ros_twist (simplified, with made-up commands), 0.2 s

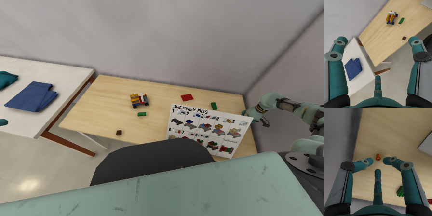R 356 -647 57, 0 0 -100, 48 88 0, 28, tips 0 -21 146, 19 11 147, -19 10 146. L 346 463 496, 66 -35 -66, -56 -82 -12, 142, tips 0 82 147, 71 -41 147, -71 -41 147. Base. Head -10 56. Camera 94 -12 756, 56 -9 -83, -17 -99 0

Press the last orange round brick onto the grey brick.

right_twist: {linear: {x: -0.002, y: 0.003, z: -0.023}, angular: {x: 0.00, y: 0.00, z: 0.00}}
right_gripper: {position: 0.028}
right_thumb: {thumb_x: 0.000, thumb_y: 0.000, thumb_z: 0.000}
right_index: {index_x: 0.000, index_y: 0.000, index_z: 0.000}
right_middle: {middle_x: 0.000, middle_y: 0.000, middle_z: 0.000}
left_twist: {linear: {x: 0.000, y: 0.000, z: 0.000}, angular: {x: 0.00, y: 0.00, z: 0.00}}
left_gripper: {position: 0.142}
left_thumb: {thumb_x: 0.000, thumb_y: 0.000, thumb_z: 0.000}
left_index: {index_x: 0.000, index_y: 0.000, index_z: 0.000}
left_middle: {middle_x: 0.000, middle_y: 0.000, middle_z: 0.000}
cmd_vel: {linear: {x: 0.000, y: 0.000}, angular: {z: 0.00}}
head: {pan: 0.00, tilt: 0.00}
